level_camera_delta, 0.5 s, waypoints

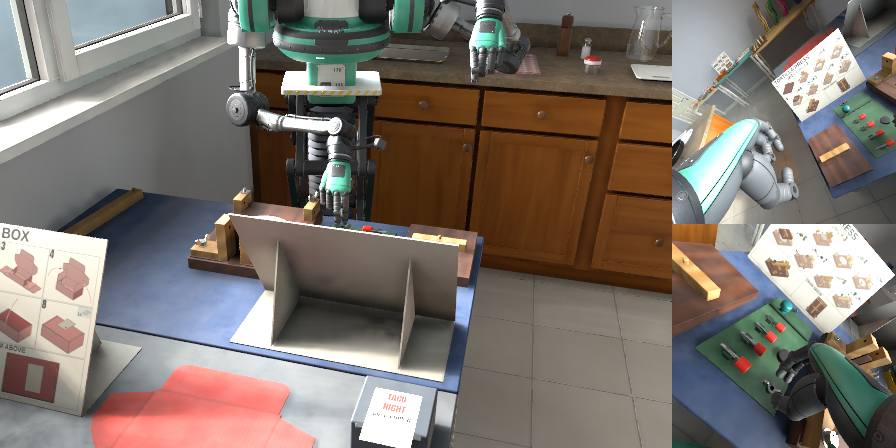R 19 742 1466, 0 100 1, -12 1 -99, 22, tips 15 28 124, 24 66 125, 6 65 125, -10 40 67, -21 39 60. L 317 383 1431, 0 100 0, 22 0 97, 15, tips 18 -26 107, 17 -68 108, 6 -43 74, -10 -40 66, -21 -40 59. Base. Camera 1542, 0 46 89, 100 0 0

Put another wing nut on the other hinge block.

R501529500499498500500t500500500i500501500m500500501r499500500l500499500 L500500500t500500500i500500500m500500500r499500500l500500499 B500500500
